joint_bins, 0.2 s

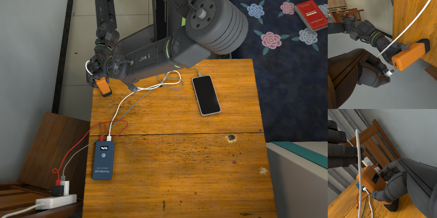R joints 9 -1 -68 92 -51 -27 141, 356 255 731, 12 97 -20, 99 -11 3, 30, tips 14 16 105, 20 59 105, 6 58 106, -8 35 51, -18 34 46. L joints -8 114 -32 135 5 16 -22, 364 257 812, 79 -26 -55, 48 83 29, 3, tips 13 -30 105, 20 -45 105, 6 -44 106, -8 -34 51, -18 -33 47. Torso joints 593. Base. Camera 364 714 1551, -17 -29 -94, -85 53 0

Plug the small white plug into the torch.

128 128 128 128 128 128 128 46 128 129 128 128 128 128 128 128 128 128 128 128 128 128 128 178 113 71 124 154 139 86 0 128 129 128 128 128 128 128 128 128 128 128 129 128 128 129 128 128 128 128
